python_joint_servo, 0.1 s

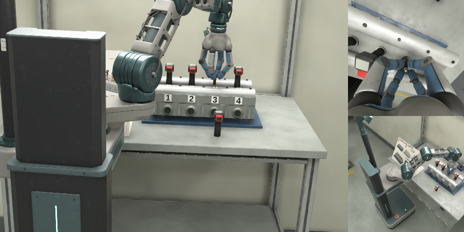R joints 61 -31 34 70 0 76 79, 542 -375 170, 0 0 -100, -33 -95 0, 19, tips 0 -19 157, 18 0 158, 0 19 157, -19 0 157. Torso joints 578. Base. Camera -1333 -370 660, 94 7 -33, 9 -100 4
arm.servo_j([1.061, -0.538, 0.591, 1.229, -0.006, 1.323, 1.386])
arm.gripper.move(0.019)
arm.move_thumb(0.000, -0.019, 0.157)
arm.move_index(0.018, 0.000, 0.158)
arm.move_middle(0.000, 0.019, 0.157)
arm.move_ring(-0.019, 0.000, 0.157)
torso.move(0.578)
base.move(0.000, 0.000, 0.000)

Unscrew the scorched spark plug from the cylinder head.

arm.servo_j([1.030, -0.497, 0.579, 1.250, -0.010, 1.314, 1.850])
arm.gripper.move(0.020)
